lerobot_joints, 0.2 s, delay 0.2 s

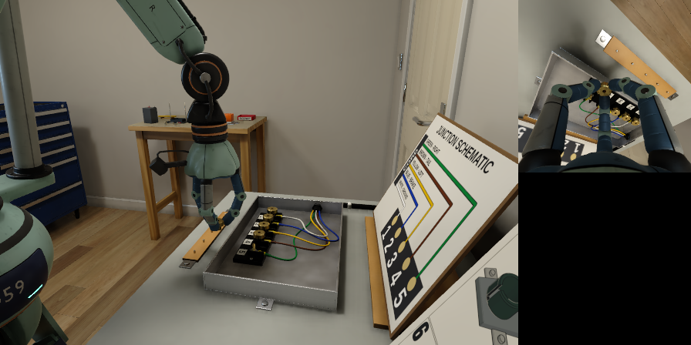R joints -21 23 116 -4 34 -73, 397 155 76, 0 0 -100, -11 99 0, 16, tips 0 -16 146, 14 8 146, -15 8 146. Torso joints 290. Base. Camera 622 -348 343, -26 91 -31, 96 26 -3
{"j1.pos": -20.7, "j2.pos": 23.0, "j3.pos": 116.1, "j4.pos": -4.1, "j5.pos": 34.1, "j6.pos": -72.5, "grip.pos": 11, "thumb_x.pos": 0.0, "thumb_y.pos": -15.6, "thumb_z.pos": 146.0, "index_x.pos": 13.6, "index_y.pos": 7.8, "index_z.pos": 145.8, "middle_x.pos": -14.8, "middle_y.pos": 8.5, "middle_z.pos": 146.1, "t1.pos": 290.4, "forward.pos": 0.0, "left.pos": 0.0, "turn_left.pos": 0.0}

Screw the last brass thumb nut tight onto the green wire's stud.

{"j1.pos": -19.7, "j2.pos": 26.7, "j3.pos": 108.8, "j4.pos": -3.9, "j5.pos": 37.6, "j6.pos": -124.8, "grip.pos": 1, "thumb_x.pos": 0.0, "thumb_y.pos": -3.4, "thumb_z.pos": 139.7, "index_x.pos": -1.0, "index_y.pos": -0.2, "index_z.pos": 136.7, "middle_x.pos": 0.4, "middle_y.pos": 0.2, "middle_z.pos": 137.2, "t1.pos": 290.4, "forward.pos": 0.0, "left.pos": 0.0, "turn_left.pos": 0.0}
